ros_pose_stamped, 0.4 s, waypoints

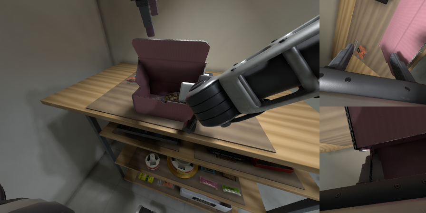R 465 2 116, 92 3 -40, -3 100 0, 2. L 484 173 303, 56 2 -83, -81 -18 -55, 78. Base. Camera 122 28 294, 75 25 -61, 32 -95 0
right_pose: {position: {x: 0.4654, y: 0.0023, z: 0.1156}, orientation: {x: -0.014, y: 0.836, z: 0.008, w: 0.548}}
right_gripper: {position: 0.0022}
left_pose: {position: {x: 0.4837, y: 0.1727, z: 0.3033}, orientation: {x: -0.736, y: 0.611, z: -0.217, w: 0.194}}
left_gripper: {position: 0.0781}
base: {forward: 0.0000, left: 0.0000, turn_left: 0.000}

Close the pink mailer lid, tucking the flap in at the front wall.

right_pose: {position: {x: 0.4656, y: 0.0022, z: 0.1143}, orientation: {x: -0.013, y: 0.838, z: 0.007, w: 0.545}}
right_gripper: {position: 0.0000}
left_pose: {position: {x: 0.4679, y: 0.1534, z: 0.2518}, orientation: {x: -0.690, y: 0.676, z: -0.181, w: 0.187}}
left_gripper: {position: 0.0741}
base: {forward: 0.0001, left: -0.0001, turn_left: 0.000}
